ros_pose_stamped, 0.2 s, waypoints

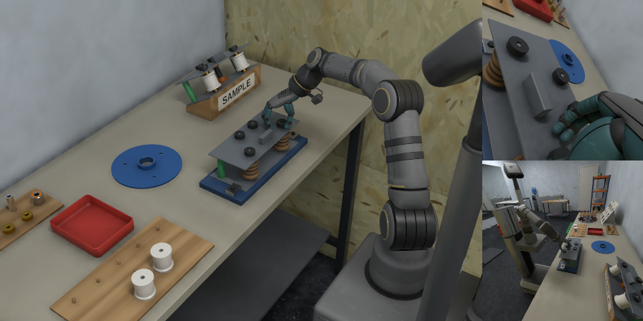R 519 -212 113, 0 0 -100, 85 52 0, 30, tips 13 18 105, 20 60 105, 5 61 105. Base. Camera -183 925 1012, 47 -64 -61, -82 -58 -2
pose: {position: {x: 0.5187, y: -0.2119, z: 0.1127}, orientation: {x: 0.489, y: 0.872, z: -0.001, w: 0.001}}
gripper: {position: 0.0298}
thumb: {thumb_x: 0.0132, thumb_y: 0.0181, thumb_z: 0.1046}
index: {index_x: 0.0198, index_y: 0.0603, index_z: 0.1050}
middle: {middle_x: 0.0053, middle_y: 0.0608, middle_z: 0.1055}
base: {forward: 0.0000, left: 0.0000, turn_left: 0.000}

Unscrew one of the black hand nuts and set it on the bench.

pose: {position: {x: 0.5196, y: -0.2290, z: 0.1125}, orientation: {x: 0.505, y: 0.863, z: 0.000, w: 0.000}}
thumb: {thumb_x: 0.0129, thumb_y: 0.0181, thumb_z: 0.1046}
index: {index_x: 0.0203, index_y: 0.0602, index_z: 0.1053}
middle: {middle_x: 0.0051, middle_y: 0.0604, middle_z: 0.1053}
base: {forward: 0.0001, left: 0.0002, turn_left: 0.000}
